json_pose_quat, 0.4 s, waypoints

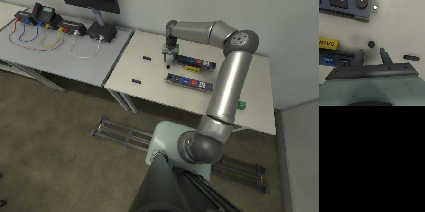R 583 274 76, 0 0 -100, -26 97 0, 50. Base. Camera -14 166 687, 35 11 -93, 29 -96 0
{"arm": {"position": [0.583, 0.274, 0.076], "rotation": [0.001, -0.130, 0.992, 0.002], "gripper": 0.050}, "base": [0.000, 0.000, 0.000]}

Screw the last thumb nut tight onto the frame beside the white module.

{"arm": {"position": [0.584, 0.273, 0.015], "rotation": [0.000, -0.071, 0.997, 0.002]}}
